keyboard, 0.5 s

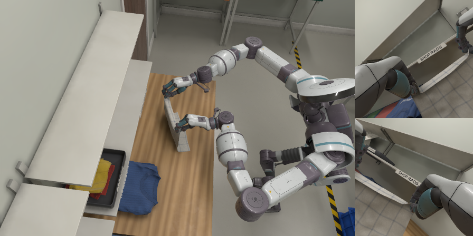R 22 1196 1023, -64 73 -23, -69 -68 -26, 0, tips 22 51 151, 30 70 154, 6 71 153. L 90 1194 788, -67 74 -6, 73 68 7, 0, tips 18 -51 153, 25 -66 156, 6 -68 152. Base. Camera 2194, 5 81 58, 100 -7 0

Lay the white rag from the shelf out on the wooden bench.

R> a21 f40 s6 L> a20 f40 s6 q1
